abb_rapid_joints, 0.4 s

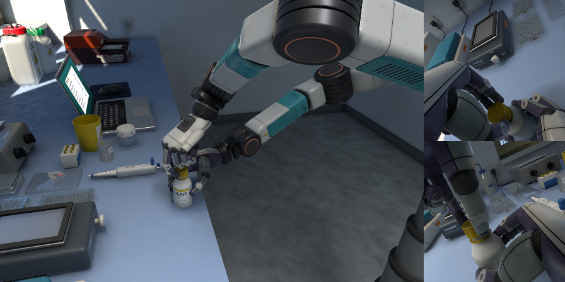R joints 72 -12 -106 47 -100 -7 -110, 556 358 48, -18 89 -42, 95 27 14, 39, tips 16 18 122, 21 73 123, 4 71 123, -13 68 120, -27 69 107. L joints -57 138 36 98 75 -74 124, 555 359 103, 0 0 -100, -35 -94 0, 22, tips 16 -28 122, 24 -65 123, 5 -65 123, -8 -29 66, -17 -31 59. Torso joints 449. Camera 160 827 509, 48 -73 -48, -84 -55 -1
T_ROB_R: MoveAbsJ [71.6,-12.3,-106.0,46.9,-100.0,-7.1,-110.2], vmax, fine, tool0;
T_ROB_R: g_MoveTo 38.7;
T_ROB_R: Set_thumb [15.7,18.3,122.0];
T_ROB_R: Set_index [20.9,72.8,123.1];
T_ROB_R: Set_middle [4.5,71.2,123.1];
T_ROB_R: Set_ring [-12.6,67.9,119.6];
T_ROB_R: Set_little [-27.4,68.6,107.5];
T_ROB_L: MoveAbsJ [-57.2,138.1,35.6,98.0,74.7,-73.7,124.1], vmax, fine, tool0;
T_ROB_L: g_MoveTo 22.3;
T_ROB_L: Set_thumb [15.6,-27.5,121.7];
T_ROB_L: Set_index [23.7,-64.5,122.9];
T_ROB_L: Set_middle [5.3,-65.1,122.7];
T_ROB_L: Set_ring [-7.6,-28.8,66.5];
T_ROB_L: Set_little [-16.9,-30.8,59.0];
Set_torso [448.7];

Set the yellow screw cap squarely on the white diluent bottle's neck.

T_ROB_R: MoveAbsJ [71.7,-12.3,-106.4,46.8,-100.1,-7.3,-109.6], vmax, fine, tool0;
T_ROB_R: g_MoveTo 23.7;
T_ROB_R: Set_thumb [16.7,49.2,111.9];
T_ROB_R: Set_index [20.3,55.7,119.9];
T_ROB_R: Set_middle [4.6,61.4,120.2];
T_ROB_R: Set_ring [-12.4,63.1,118.7];
T_ROB_R: Set_little [-27.4,67.6,107.4];
T_ROB_L: MoveAbsJ [-49.5,124.4,28.8,106.6,59.6,-45.3,84.7], vmax, fine, tool0;
T_ROB_L: g_MoveTo 7.2;
T_ROB_L: Set_thumb [17.7,-56.5,109.6];
T_ROB_L: Set_index [21.8,-49.5,118.7];
T_ROB_L: Set_middle [5.3,-50.1,116.8];
T_ROB_L: Set_ring [-8.2,-29.1,63.6];
T_ROB_L: Set_little [-16.1,-30.9,58.2];
